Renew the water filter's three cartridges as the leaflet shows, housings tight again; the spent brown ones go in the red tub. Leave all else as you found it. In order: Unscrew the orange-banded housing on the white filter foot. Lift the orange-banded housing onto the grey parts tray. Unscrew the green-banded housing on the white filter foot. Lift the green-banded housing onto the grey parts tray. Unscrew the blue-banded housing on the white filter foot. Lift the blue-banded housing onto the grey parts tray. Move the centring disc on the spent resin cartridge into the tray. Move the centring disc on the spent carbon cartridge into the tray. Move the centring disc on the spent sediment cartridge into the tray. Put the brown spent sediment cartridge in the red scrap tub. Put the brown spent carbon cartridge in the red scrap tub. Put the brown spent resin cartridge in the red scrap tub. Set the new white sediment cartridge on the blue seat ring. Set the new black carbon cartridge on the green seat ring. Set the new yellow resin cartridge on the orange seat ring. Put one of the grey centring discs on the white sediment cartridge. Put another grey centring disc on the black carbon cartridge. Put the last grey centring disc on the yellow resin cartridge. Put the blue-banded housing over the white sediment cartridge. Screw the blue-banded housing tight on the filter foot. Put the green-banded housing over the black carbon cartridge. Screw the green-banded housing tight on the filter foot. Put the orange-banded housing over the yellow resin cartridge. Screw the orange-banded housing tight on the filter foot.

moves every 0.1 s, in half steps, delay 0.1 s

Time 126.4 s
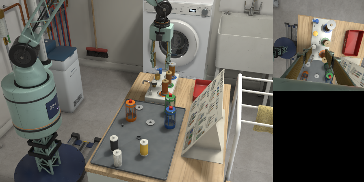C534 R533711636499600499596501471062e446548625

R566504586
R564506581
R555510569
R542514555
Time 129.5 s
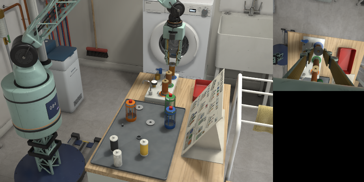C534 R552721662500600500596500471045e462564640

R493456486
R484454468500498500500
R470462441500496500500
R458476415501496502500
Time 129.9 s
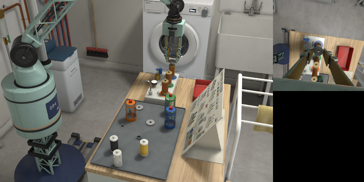C534 R551714659501600500596499471045e457560638

R453492402501496502500
R450496399499496503500
R450500399499496503500
R449500397497496503500
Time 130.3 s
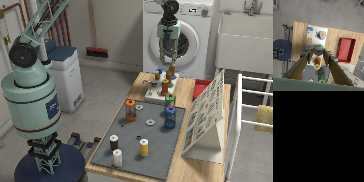C534 R542711640501600501597499474045e450552627

R451500397497496503500
R450500399497496503500
R450502399496496501500
R451508401496496501500
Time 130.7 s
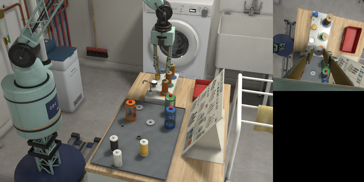C534 R532711619501600502597499477045e444546615

R454520404496496501500
R457536412497496503500
R462560420497496503500
R465576428496496501500
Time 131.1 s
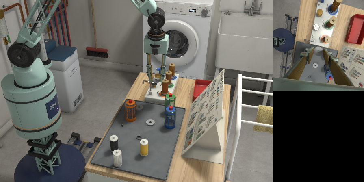C534 R522715600501600502598499480045e441544605

R469584435496494501500
R469586439
R473584444498496501500
R476580451497496499500
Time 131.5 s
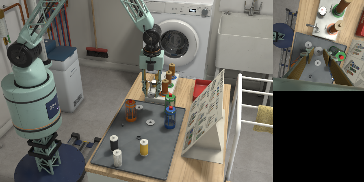C534 R516731586500600501599501484045e448550596

R483570466497496499500
R488564479497496499500
R497552491
R499542496497498499500
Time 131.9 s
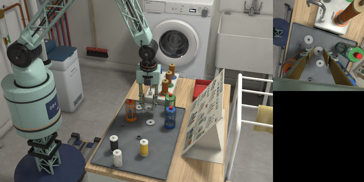C534 R512746578500600501599500487045e456558589

R500528500
R500518500
R500508500
hold
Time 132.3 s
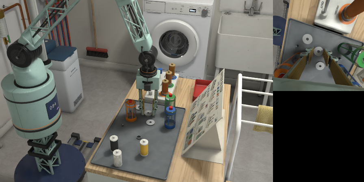C534 R512753578500600500599500487045e460562588

hold
R500500500500498500517
hold
hold
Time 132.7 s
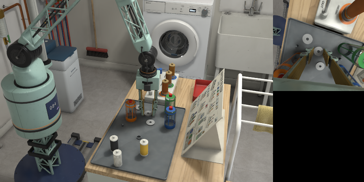C534 R512753578500600500599500488047e460562588

hold
hold
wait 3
R500492500
R500478500
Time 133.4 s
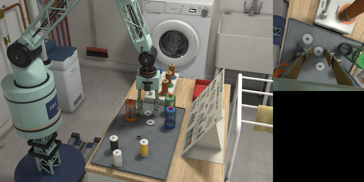C534 R512753578500600500599500488062e460562588

R502454506500502500500
R506428515
R514408531501504502496
R521400546501504502500
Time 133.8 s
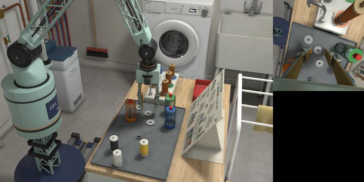C534 R513742579501600500599499487062e455557590

R529402555501504502500
R531404561501504502500
R533412567501506502500
R538422573501506502500
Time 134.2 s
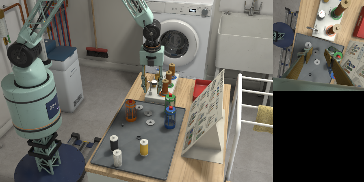C534 R518721591501600500599499484058e444547599

R541442583503506501500
R548468595503504501500
R551490603503504501500
R555500608503506501500
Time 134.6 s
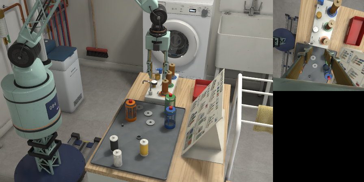C534 R527711608500600499598500480058e441544609

R553502608502506499500
R553502608504504499500
R553504608504504499500
R554502606503506497500
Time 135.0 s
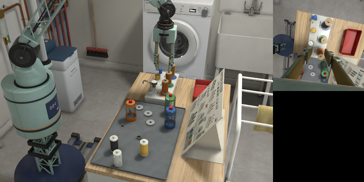C534 R537711631499600499597501476058e448549621

R552502607503506497500
R551504605503506497500
R547510593504504499500
R540518579
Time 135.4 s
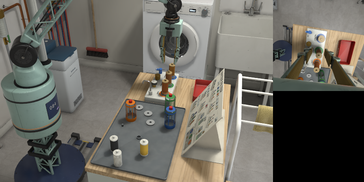C534 R547711652499600499596500472058e454556633

R529522555503502497500
R516524531
R504518511
R503510501
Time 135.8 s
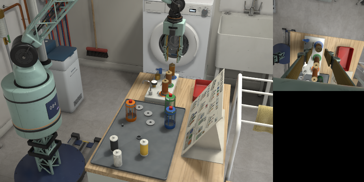C534 R552716662499600499596500471058e459562640

hold
R500500500
hold
R498504501
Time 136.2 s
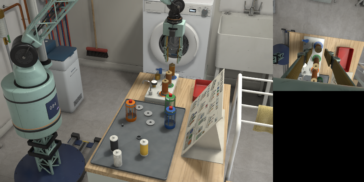C534 R552716662500600500596500471058e459562640

R500514500
R500528500
R500542500
R500546500
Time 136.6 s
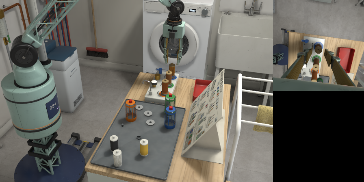C534 R552720662500600500596500471058e460563640

R500542500
R502530499500500500500
R500520500
R500512500
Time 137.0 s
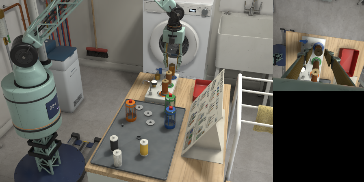C534 R552728662500600500596500471058e464567641

hold
hold
R500500500500500500470
hold
hold
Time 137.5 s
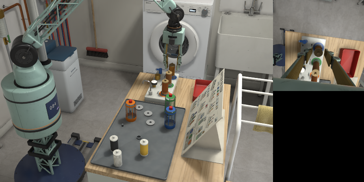C534 R552729662500600500596500471058e465568641

hold
hold
hold
hold
